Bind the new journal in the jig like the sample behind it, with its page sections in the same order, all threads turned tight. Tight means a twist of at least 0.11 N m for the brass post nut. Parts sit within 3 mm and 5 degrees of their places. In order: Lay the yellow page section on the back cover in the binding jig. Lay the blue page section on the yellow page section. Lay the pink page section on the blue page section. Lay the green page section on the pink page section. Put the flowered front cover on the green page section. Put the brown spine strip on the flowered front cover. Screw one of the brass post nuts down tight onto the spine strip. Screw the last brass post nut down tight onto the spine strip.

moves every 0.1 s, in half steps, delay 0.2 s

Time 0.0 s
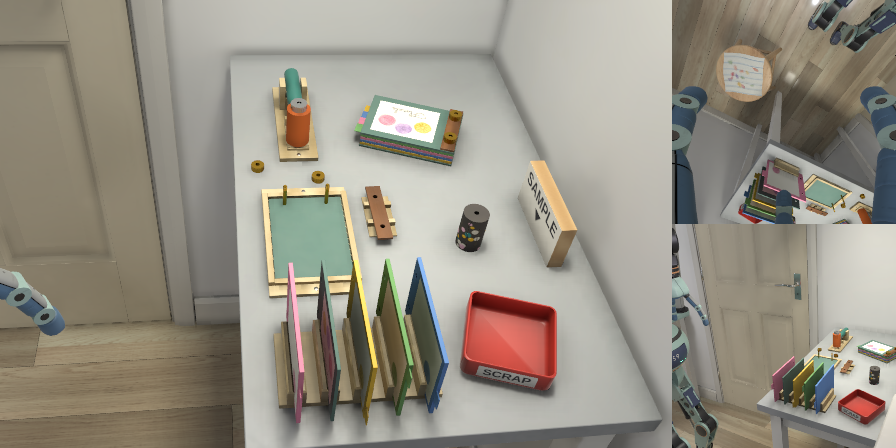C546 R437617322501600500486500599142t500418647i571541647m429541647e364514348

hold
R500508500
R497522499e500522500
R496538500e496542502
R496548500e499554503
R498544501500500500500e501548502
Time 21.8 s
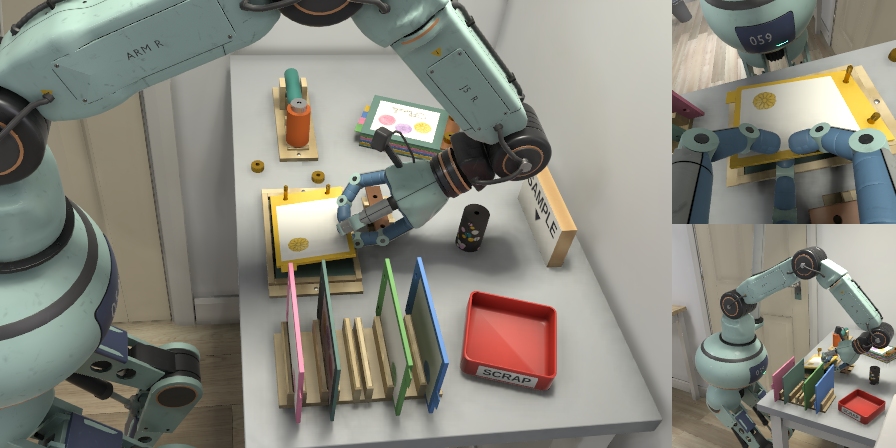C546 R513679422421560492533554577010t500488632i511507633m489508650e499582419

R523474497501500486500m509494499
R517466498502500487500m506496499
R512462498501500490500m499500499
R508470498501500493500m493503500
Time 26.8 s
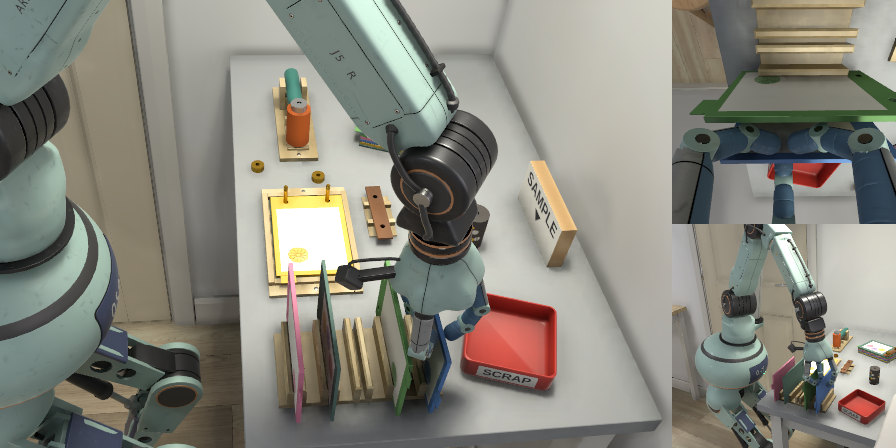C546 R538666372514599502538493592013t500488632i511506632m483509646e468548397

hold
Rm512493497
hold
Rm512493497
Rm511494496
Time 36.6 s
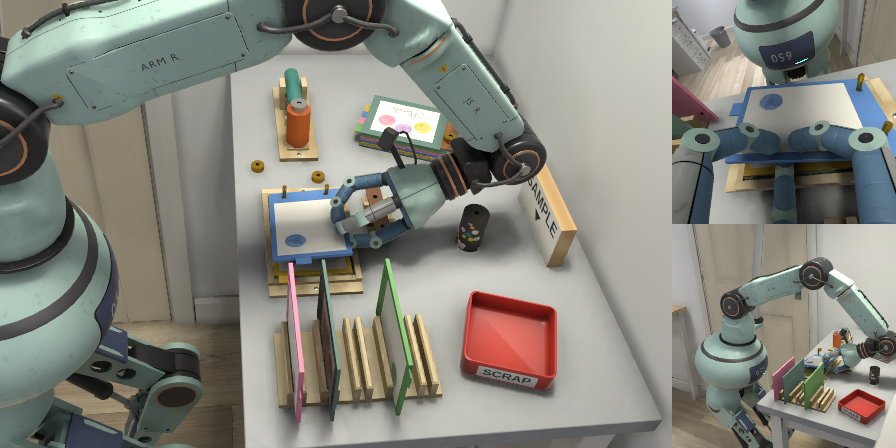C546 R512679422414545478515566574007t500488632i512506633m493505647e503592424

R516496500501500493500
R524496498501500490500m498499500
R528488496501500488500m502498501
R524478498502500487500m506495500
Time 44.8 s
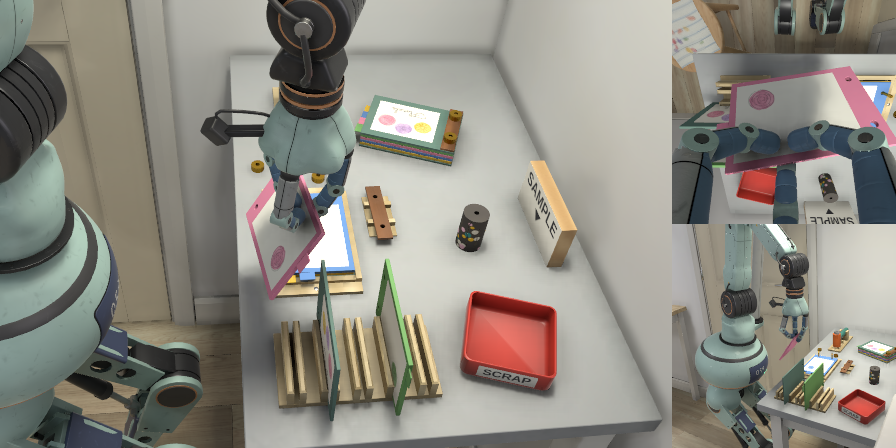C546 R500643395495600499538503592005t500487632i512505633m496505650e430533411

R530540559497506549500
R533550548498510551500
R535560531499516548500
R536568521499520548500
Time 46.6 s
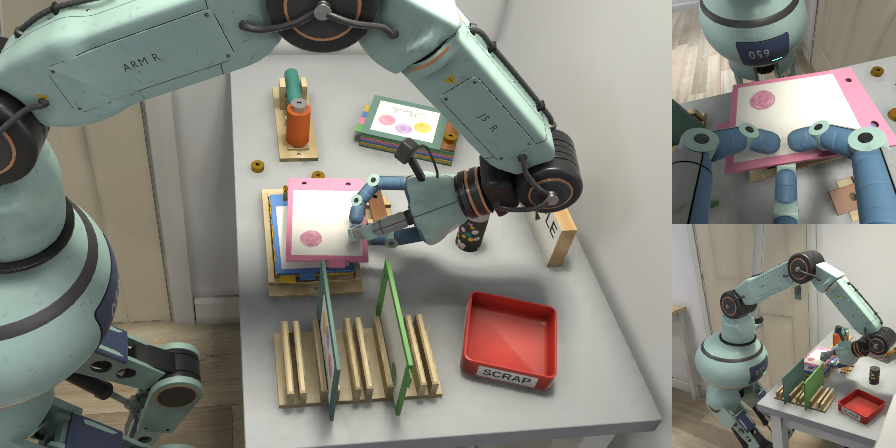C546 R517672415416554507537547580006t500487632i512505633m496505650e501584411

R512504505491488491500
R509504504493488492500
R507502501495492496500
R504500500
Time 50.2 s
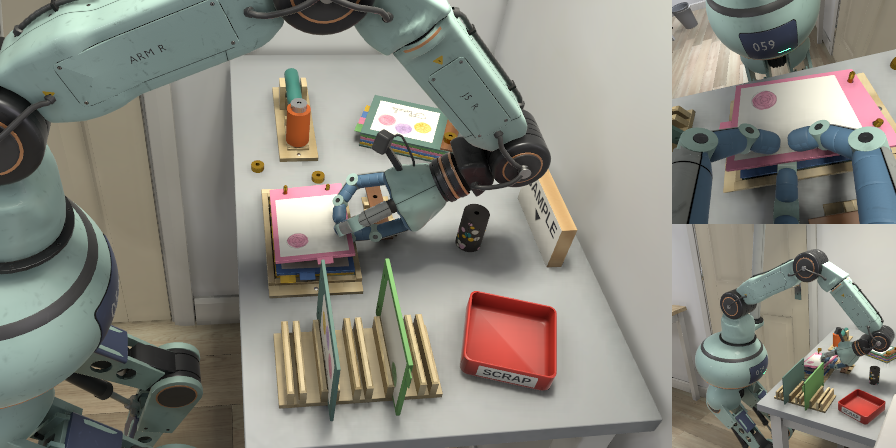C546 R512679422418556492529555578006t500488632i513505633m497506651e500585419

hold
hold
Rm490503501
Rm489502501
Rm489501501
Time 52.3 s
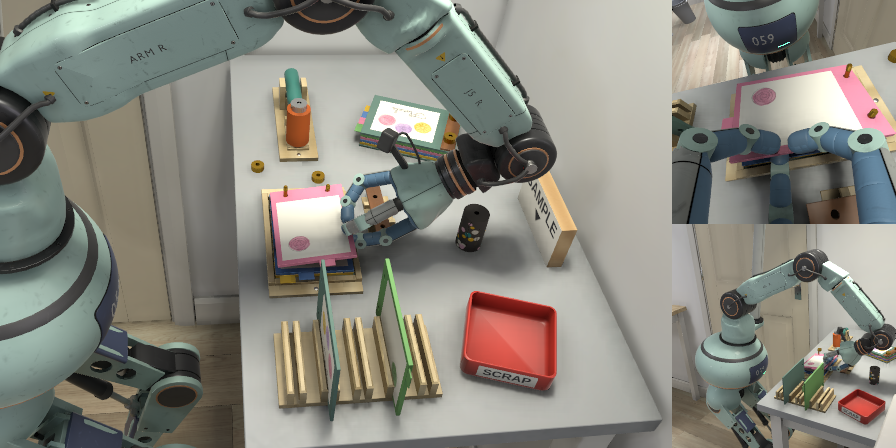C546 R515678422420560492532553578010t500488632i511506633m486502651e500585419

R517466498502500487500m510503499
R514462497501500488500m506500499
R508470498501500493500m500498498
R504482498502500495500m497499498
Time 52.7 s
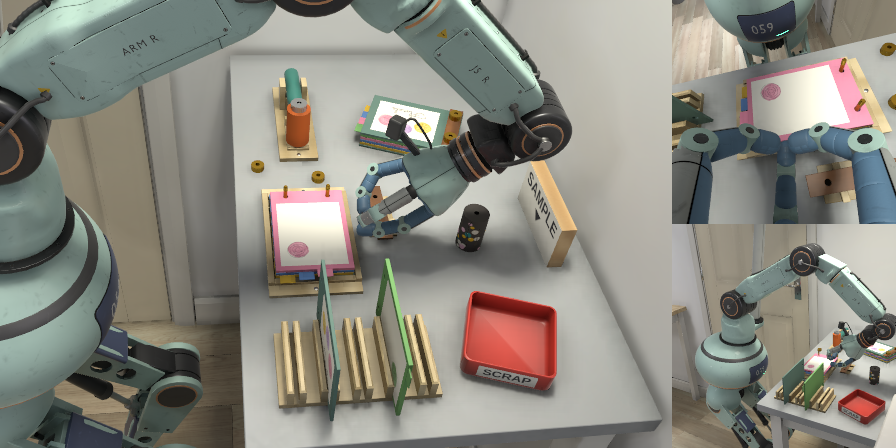C546 R520672422426567493537549579009t500488632i511506633m491509650e498580418

R502490499m496500498
Rm498500498
hold
Rm499500499
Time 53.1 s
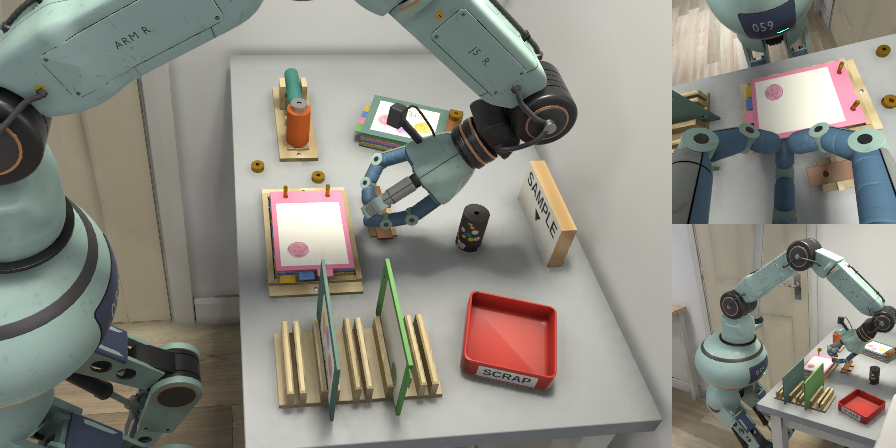C546 R521669421429570493538547579009t500488632i511506633m489507648e495575417

R501500497m500499491
R499490489502498492500m499500489
R497478477508492482500m500500488
R496462459514486467500
R496450443516482455500
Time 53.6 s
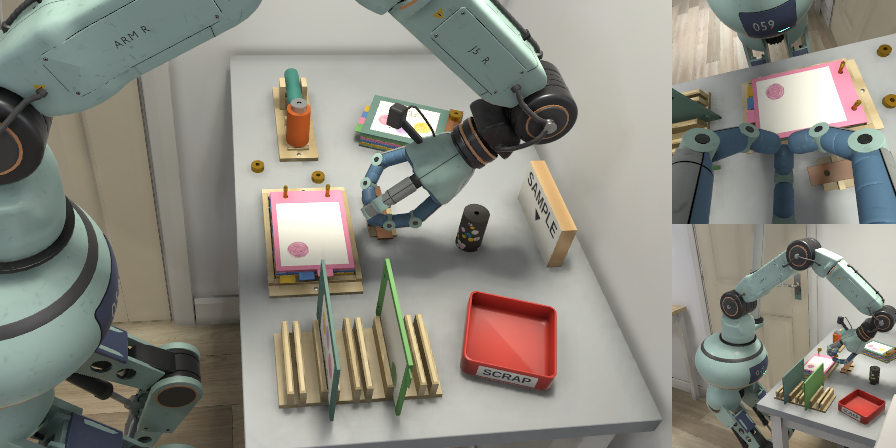C546 R521668420430571493539546580008t500488632i511506633m490506639e494573417

R499448430515482448500
R501454422514482449500
R509462411511486449500
R515474406507492451500
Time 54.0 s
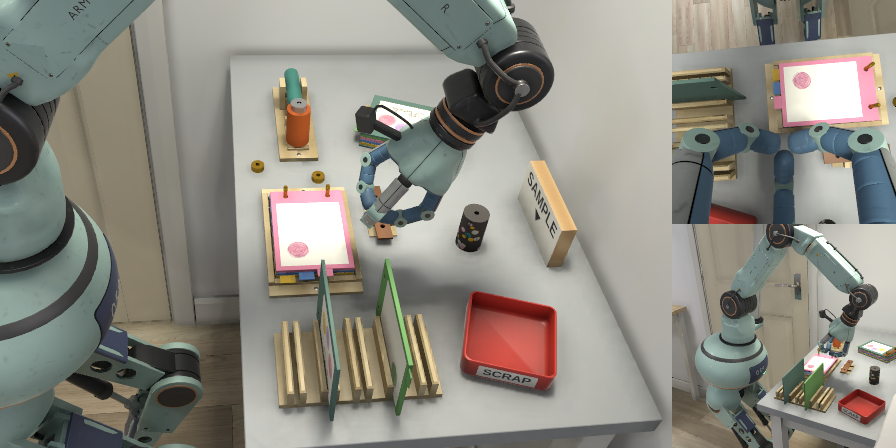C546 R521659409456590495540524589008t500488632i511506633m490506632e477554411

R517484402505496454500
R518496406503500460500
R517506414504500466500
R512510430503500476500
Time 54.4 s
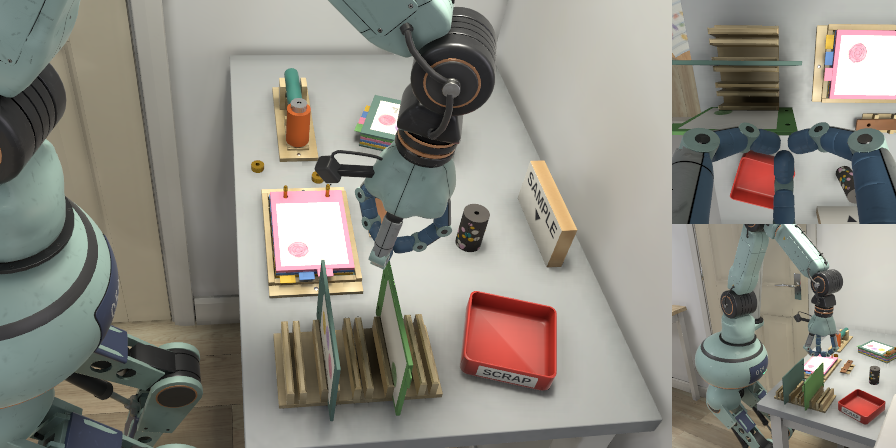C546 R524653391489599499538505592008t500488632i511506633m490506632e459542405

R507512451500500484500
R505510472500500491500
R502506487
hold
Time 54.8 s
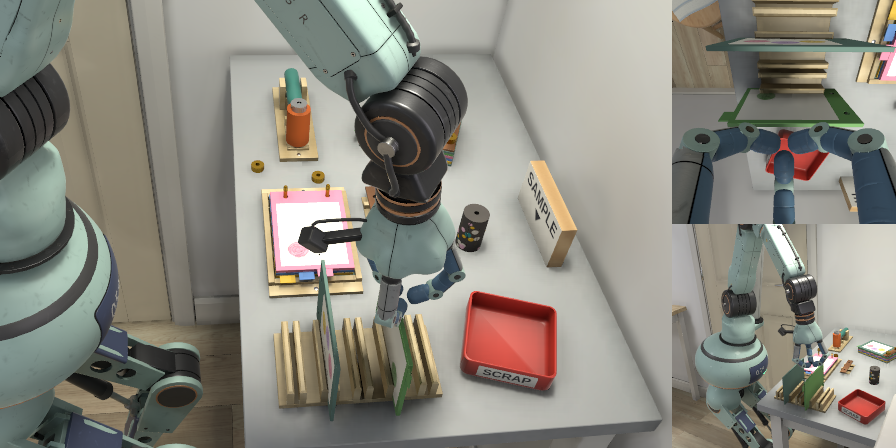C546 R528655372513599502537494593008t500488632i511506633m490506632e456541400

hold
hold
Rm503498504
hold
Rm502499504
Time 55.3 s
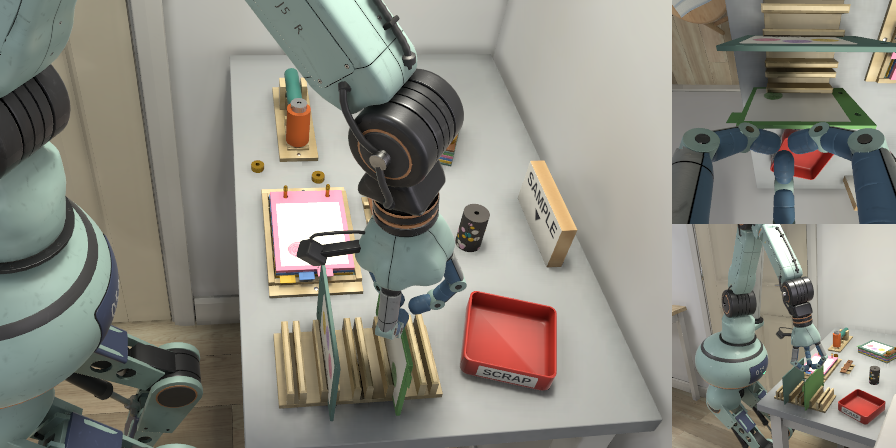C546 R528656371514599502537493593008t500488632i511506633m490506632e457541400

Rm498501505
Rm496502506
Rm496503506
Rm495503505
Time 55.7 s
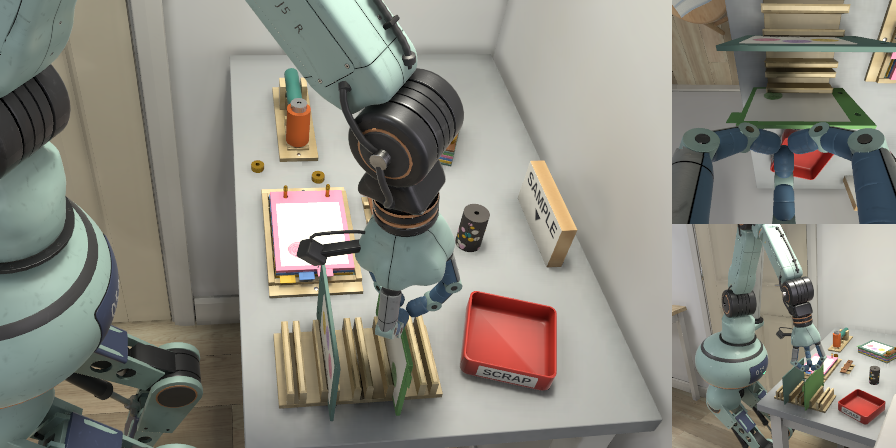C546 R528656371514599501537493593007t500488632i511506633m491505638e457541400

Rm496503504
hold
hold
R498504501
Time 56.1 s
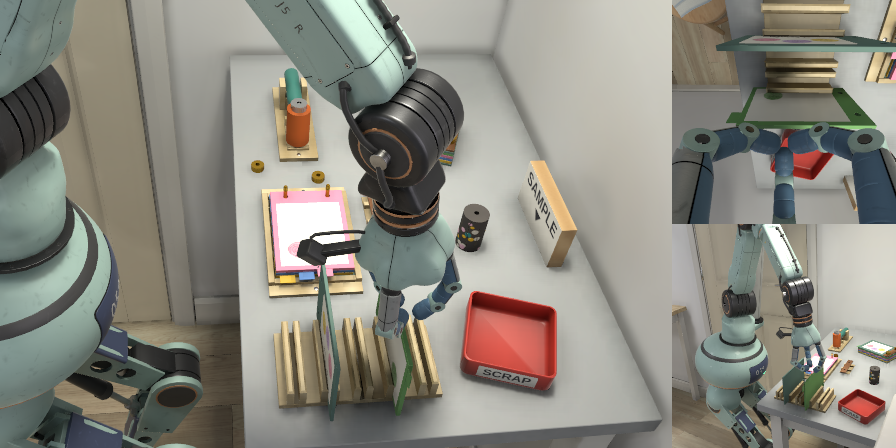C546 R528656371514599501537493593012t500488632i511506633m485509645e457541400

R498510501
R498520501500502500500
R498526501
R498528501
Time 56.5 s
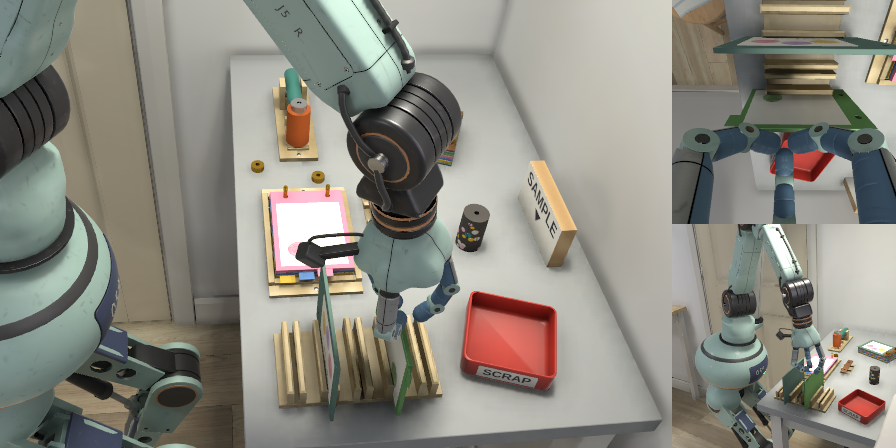C546 R528657371514599501537493593013t500488632i511506633m484510646e457541400

R500528500
R503526501
R503524501
R503518501
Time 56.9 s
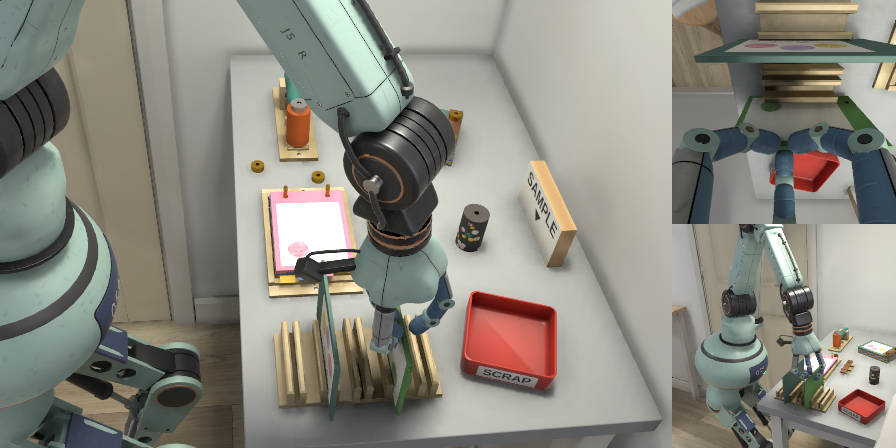C546 R528663371514599501538493592013t500488632i511506633m484510646e460543398

R503510501
hold
hold
hold
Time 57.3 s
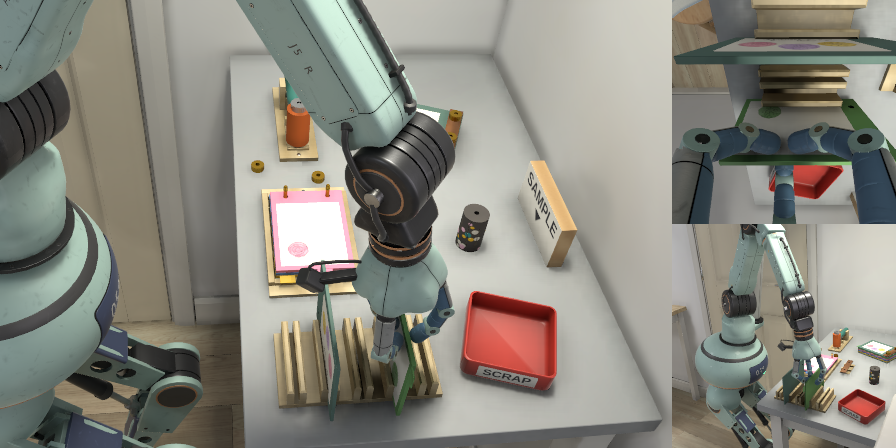C546 R528667371514599501538493592013t500488632i511506633m484510646e463545398

Rm512493497
hold
Rm512493497
Rm511493496
Rm513491494
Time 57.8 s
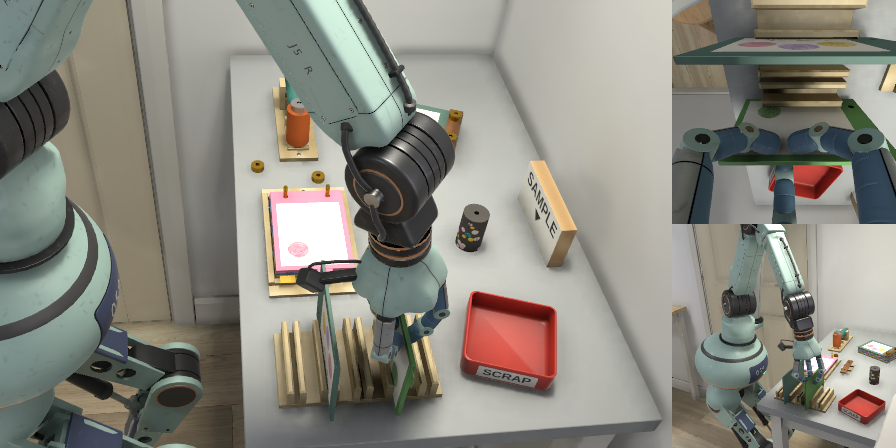C546 R528667371514599501538493592008t500488632i511506633m491506646e463545398

Rm515490492
Rm517490489
Rm518490488
Rm519491487
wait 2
R499494498502500495500
R499484498502500487500
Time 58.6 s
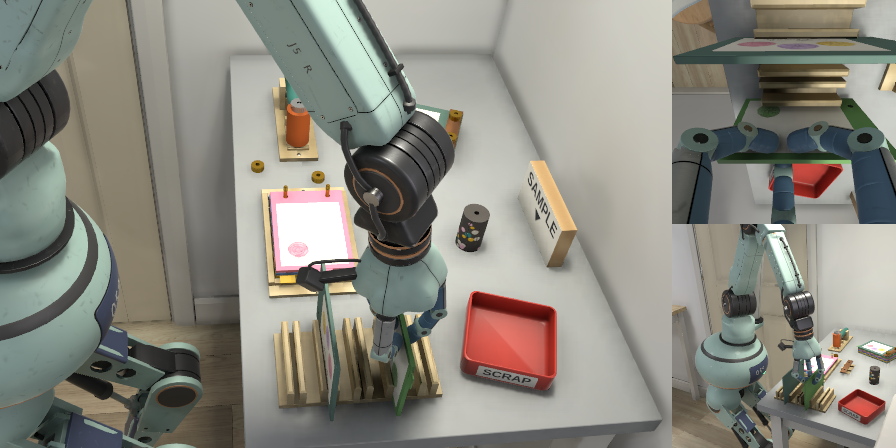C546 R528666371514599501538493592007t500486633i511505633m492504646e463545398

R498466501505500479500
R498452505504498473500
R498440517503498476500
R495434532503500485500
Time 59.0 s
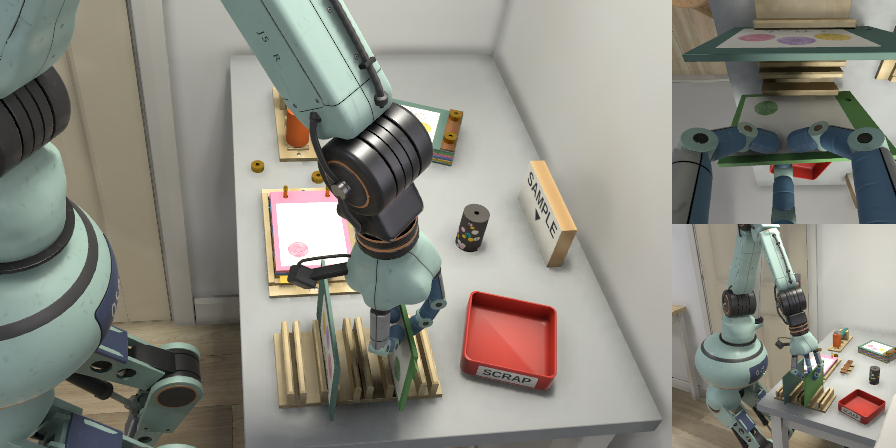C546 R529661371526597504537487592007t500486633i512506633m492504646e458542399

R491436555m507495494
R490440574500500500500m508493492
R488450586498500505500m509492491
R485458590498500513500m512490489
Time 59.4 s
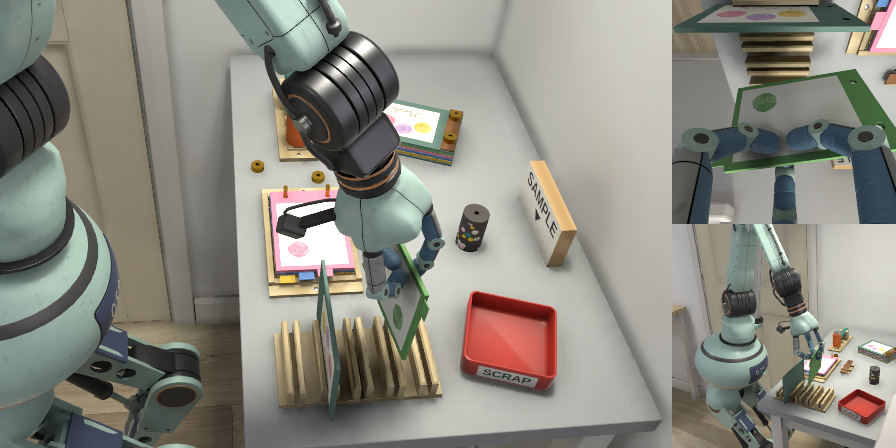C546 R528647381535593504536482592007t500487632i513504633m494504646e444536405

R486476580499498523500m516488487
R488494566497498533500m516488487
R489512551496500543500
R490522544494500551500
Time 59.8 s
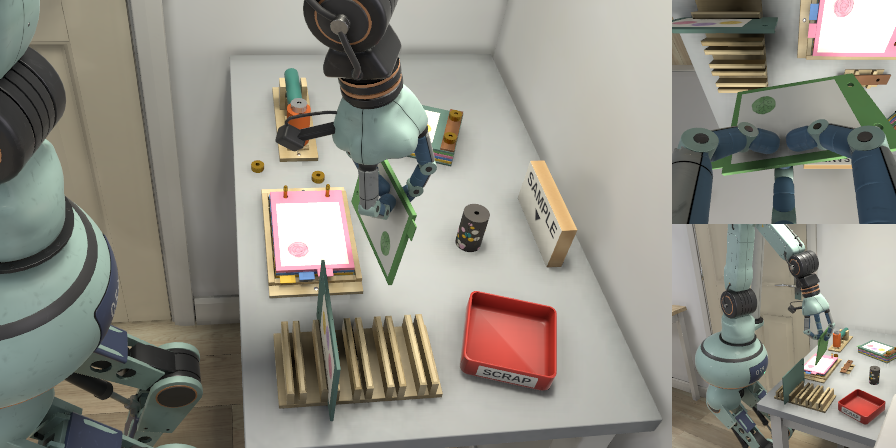C546 R524640399523597503537488592007t500487632i513504632m493504645e435534410

R490528540493500554500
R489530538495502553500
R490538533497506554500
R494546526499510553500
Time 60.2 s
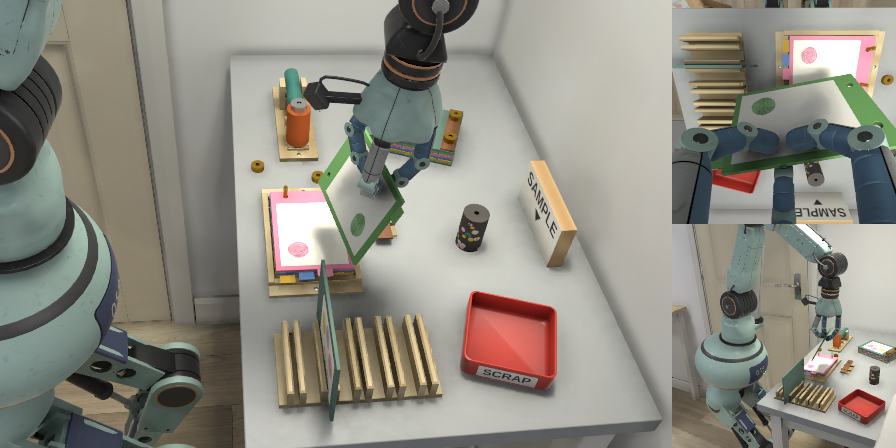C546 R521645409485599498538508592007t500486633i513504632m493504645e451539410

R495556516498514551500
R496566509499518553500
R497572506498520551500
R497570504497520549500
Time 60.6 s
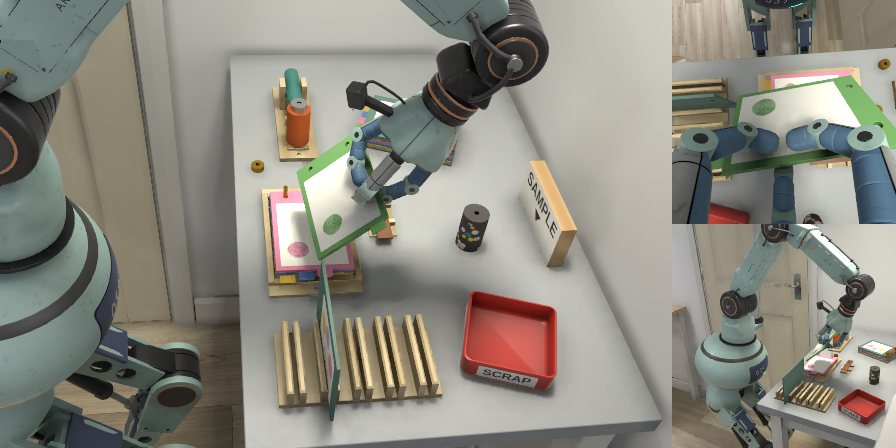C546 R518655414448585499540525588007t500486633i513503632m493504645e475552412

R497560504496516543500
R498548501496512534500
R496534502496508522500
R498520501499504514500
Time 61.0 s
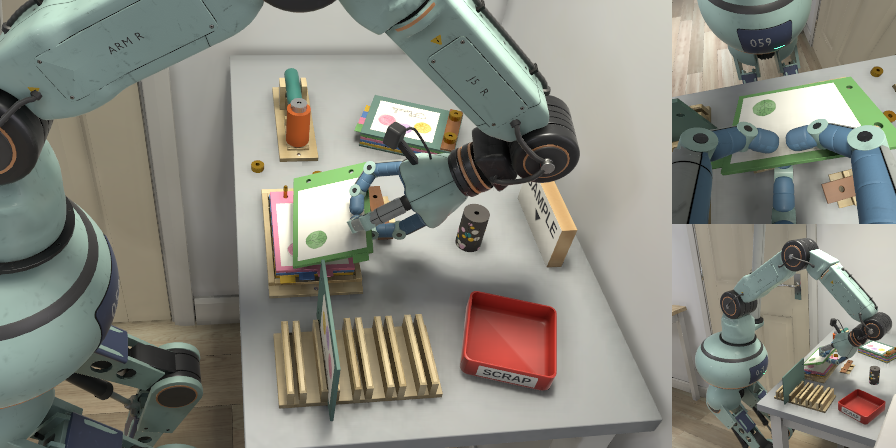C546 R517669415422562506540541582007t500486633i513503632m493504645e495574411

R498508501
R500502500500502500500
hold
R500500500500500500500
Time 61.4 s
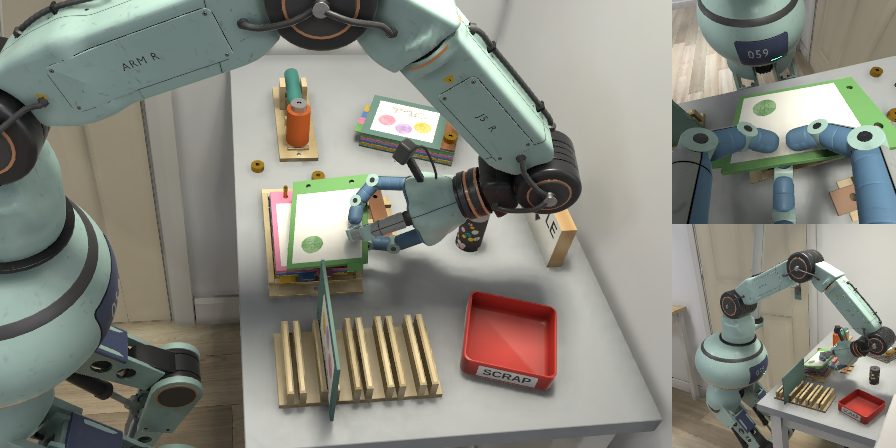C546 R516672415417555508538546580007t500486633i513503632m493504645e501584410

hold
R501500502497498504500
R504502503494494506500
R507506505490490507500
R508506507486488512500
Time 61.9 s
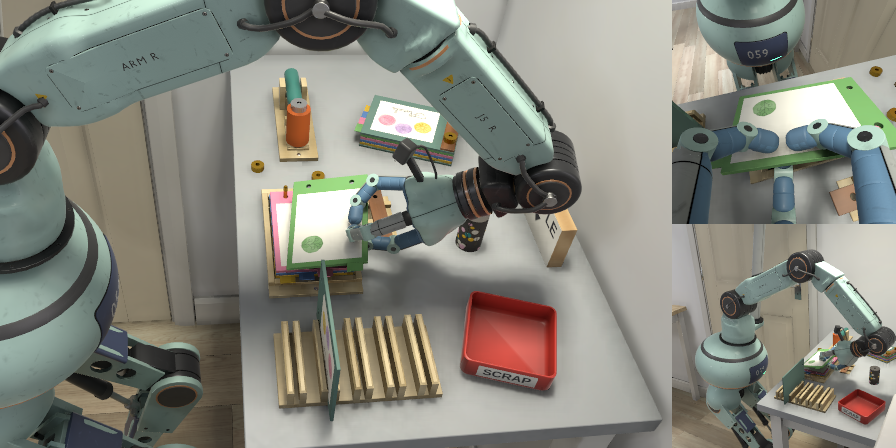C546 R516672415416554508538547580007t500486633i513503632m493504645e501584410

R509506509485486515500
R509506509486486512500
R506506506489490508500
R504504503494494506500
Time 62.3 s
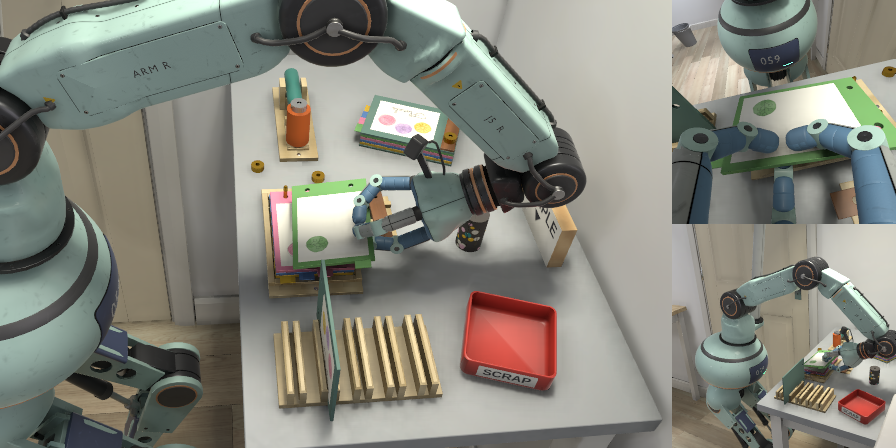C546 R518673416412547495526557578007t500486633i513503632m493504645e504592415

R502500499497498504500
R500500500
hold
hold
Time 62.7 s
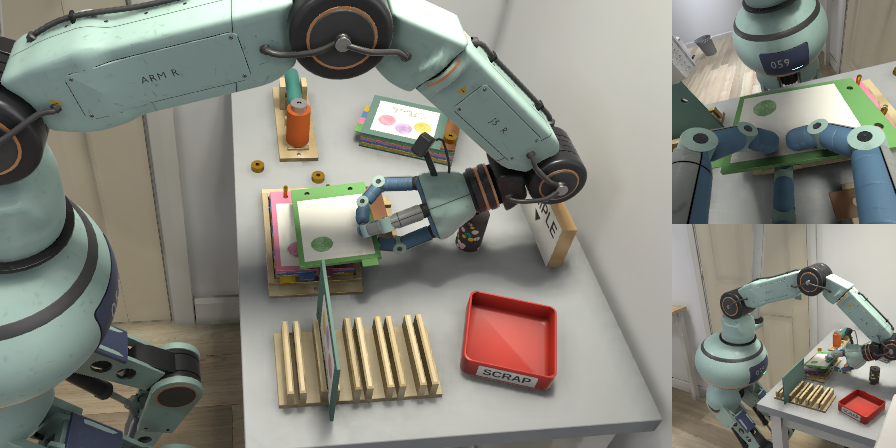C546 R519674417410543489520562576007t500486633i513503632m493504645e505596417

R496500502
R493500504
R487498509498500501500
R482498512496500502500
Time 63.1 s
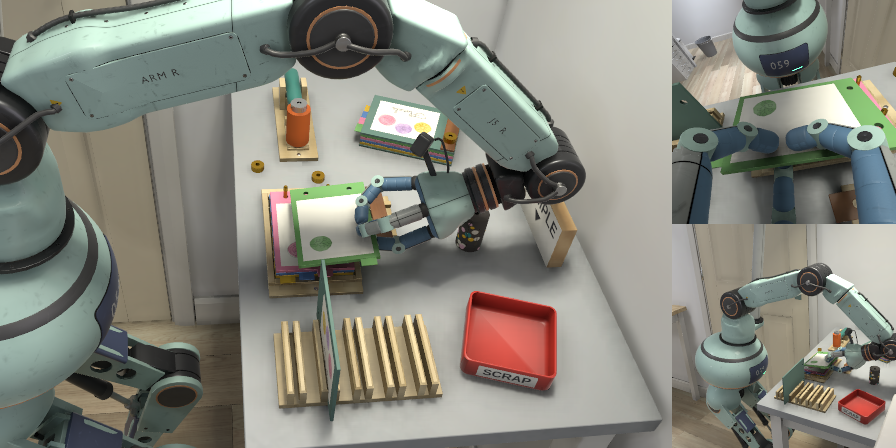C546 R518674417410542489520562576007t500486633i513503632m493504645e505596417

R478498514497500504500
R479498516497502504500
R483500514
R485502510499500503500
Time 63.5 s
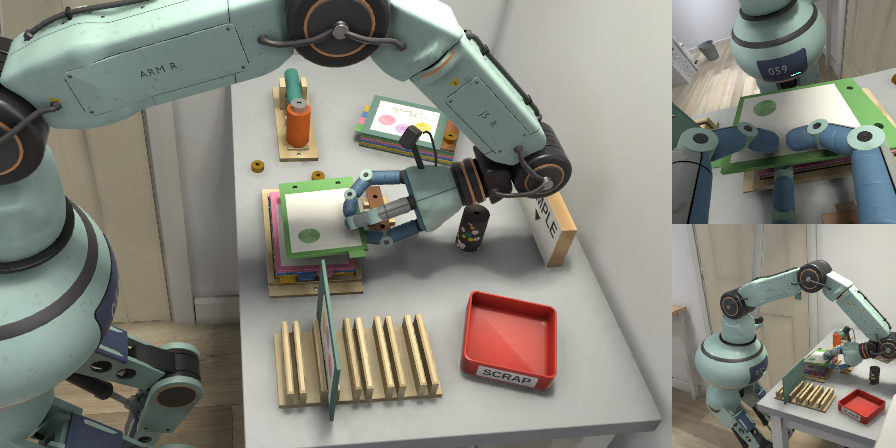C546 R514673420409540488518564575007t500486633i513503632m493504645e504594419

R490504507
R496506505
R498508501
R500508500
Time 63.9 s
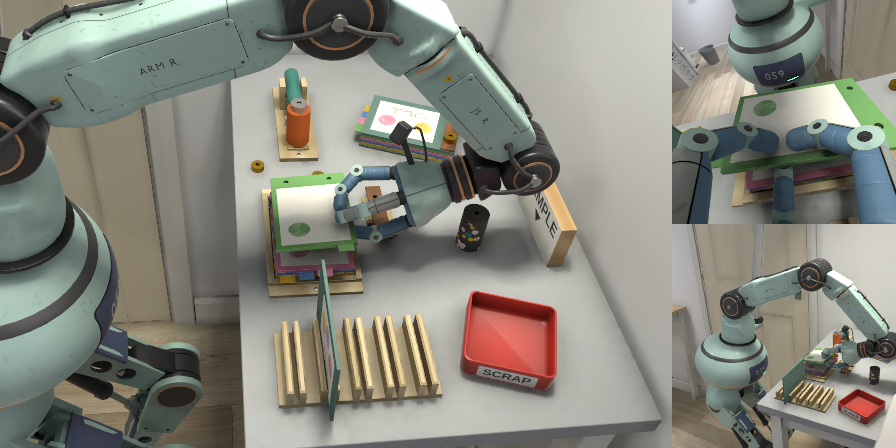C546 R511674422409539488518565574007t500486633i513503632m493504645e504593420

R502508499
R502506499
R499504498
R499502498497500499500
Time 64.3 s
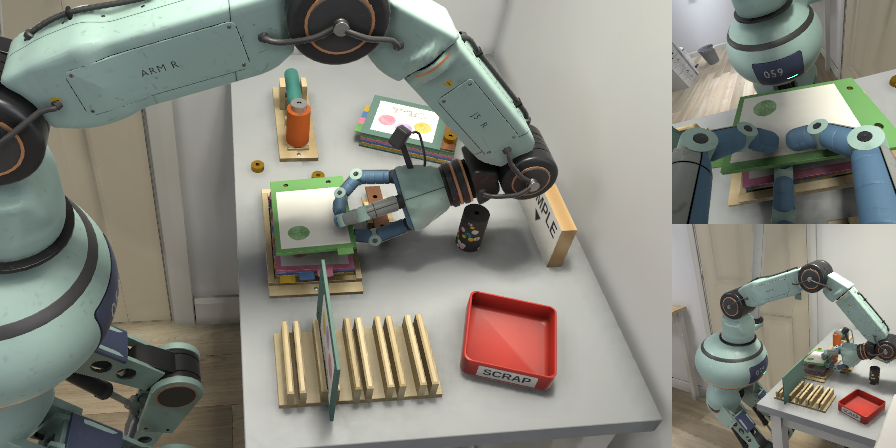C546 R511676422409539488518565574007t500486633i513503632m493504645e504594421

R502502499
R503502501497500499500
R501502502
R499502503497500499500
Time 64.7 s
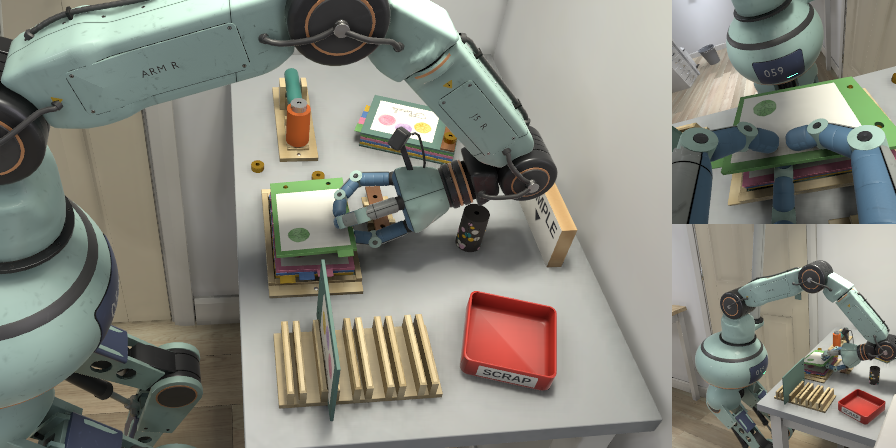C546 R512676422409539487518566573007t500486633i513503632m493503645e504594421

R499502503
R498502501498500501500
R498502501498502501500
R497502499497502499500
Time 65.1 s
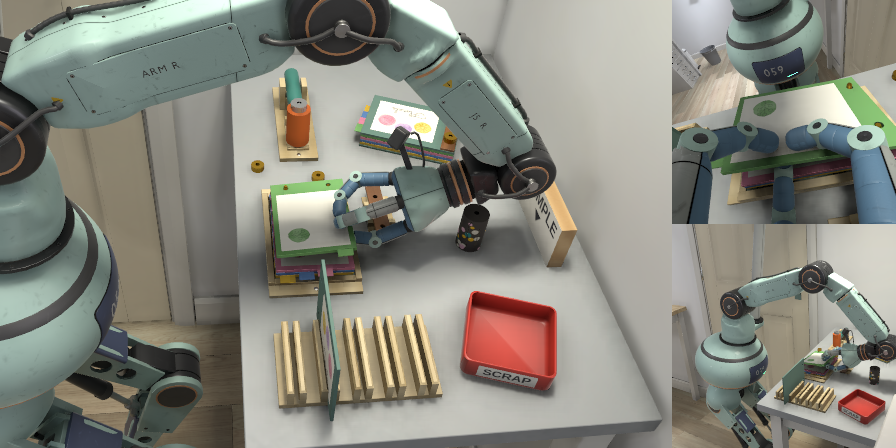C546 R512677423409539487518567572007t500486633i513503632m493503645e504595421

R499504498497500499500m508496496
Rm511495494
R500504500498500501500m515493492
R500504500497500499500m516492490
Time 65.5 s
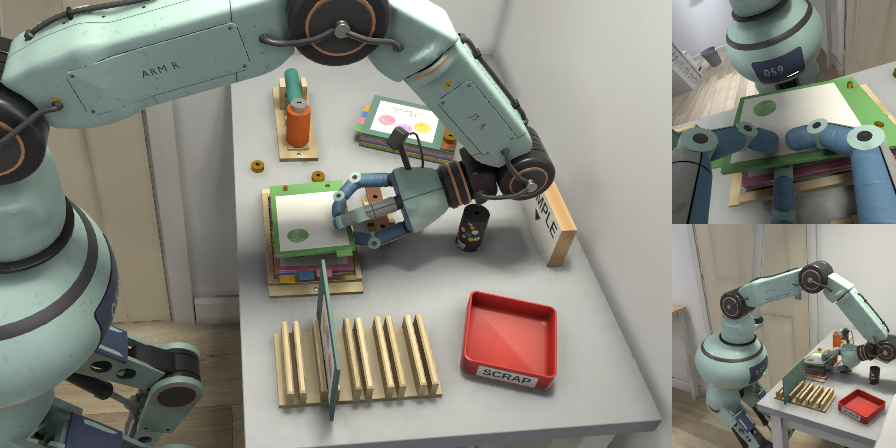C546 R511677422409539486519568571007t500486633i513503632m494503645e504595421

Rm518491488
Rm518491487
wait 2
Rm492504500
Rm491505500
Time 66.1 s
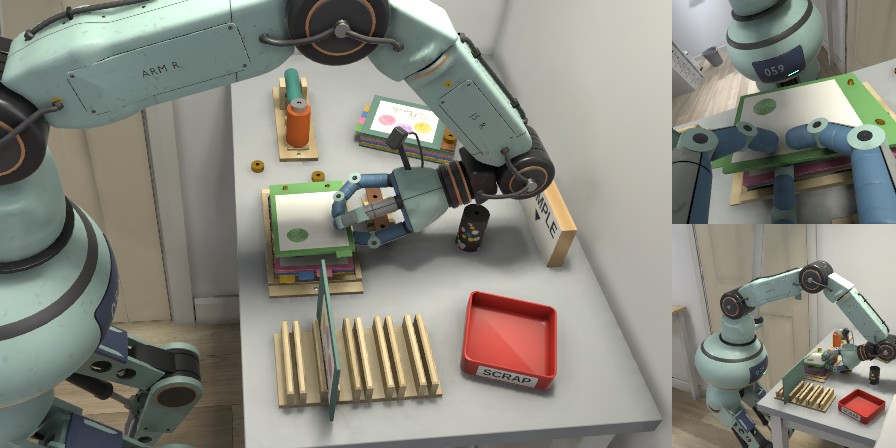C546 R511677422409540486519569570007t500486633i514503633m495503645e504595421

Rm491505499
Rm491506499
Rm489508502
Rm487510505
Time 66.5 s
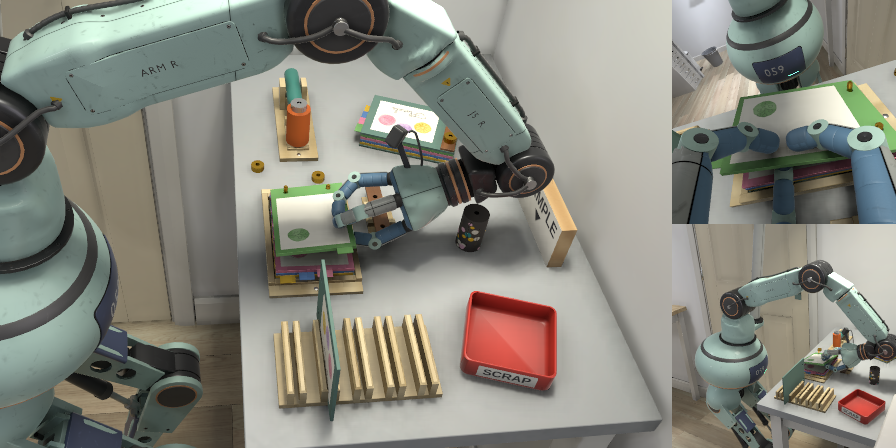C546 R511677423409540486519569570007t500487633i512504632m492504643e504594421

hold
Rm498502504
Rm500502503
Rm500502503
Rm497505504
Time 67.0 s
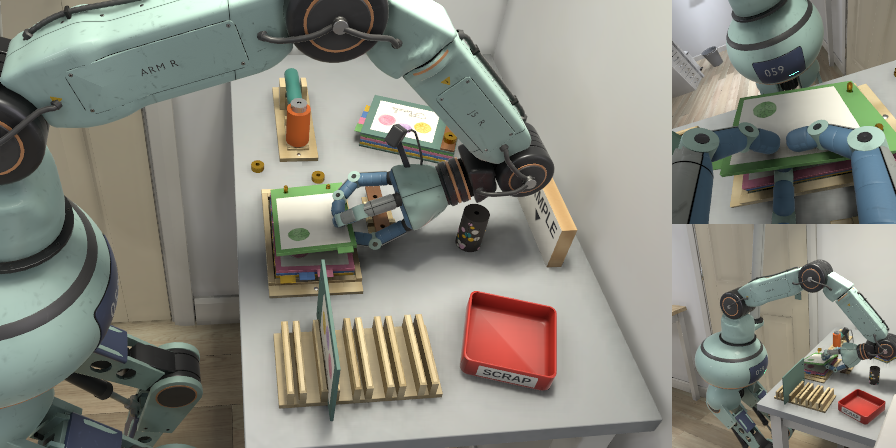C546 R511677423409540486519569570007t500487632i512504633m492505644e504594421

R500506500m495507504
Rm492508503
R504504500
R510504501501500497500
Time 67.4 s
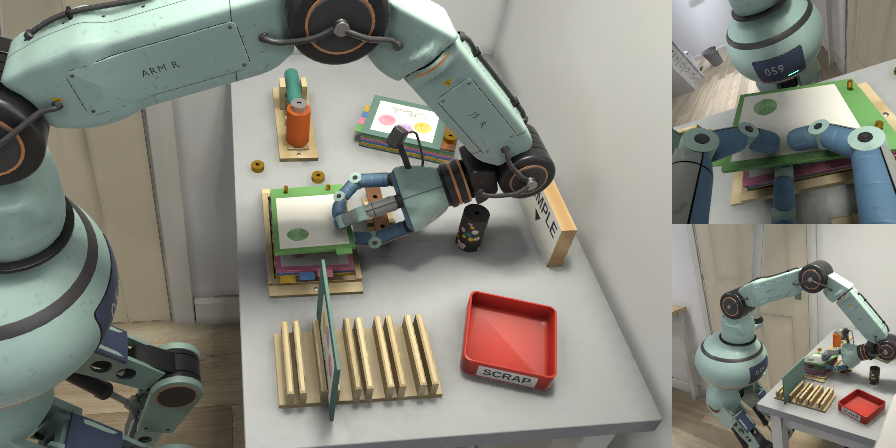C546 R511677422409540486519569570007t500487633i513505633m492504647e504595421

R520502498501500493500m497502499
R527498499501500490500m496503499
R526486497503500489500m498501498
R523474497502500487500m500499498
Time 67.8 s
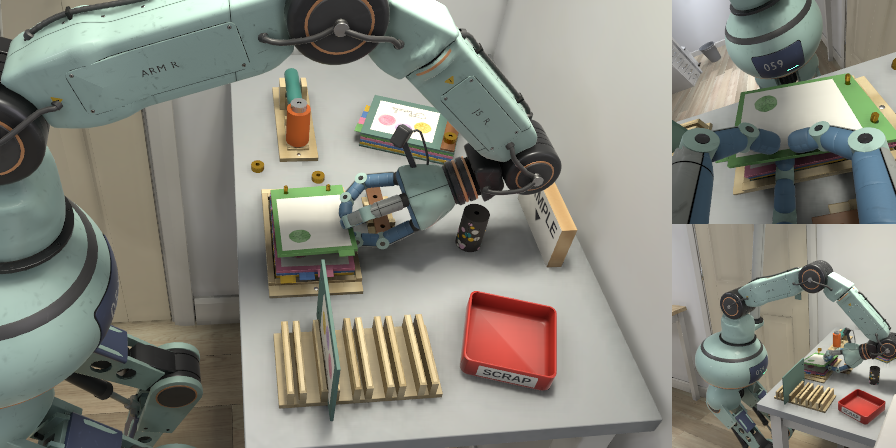C546 R514677422411543486522568570010t500488632i511506633m489508646e504595421

R519464497502500487500m502497498
R512462498501500488500m503497500
R508468498500500491500m501499502
R504480498
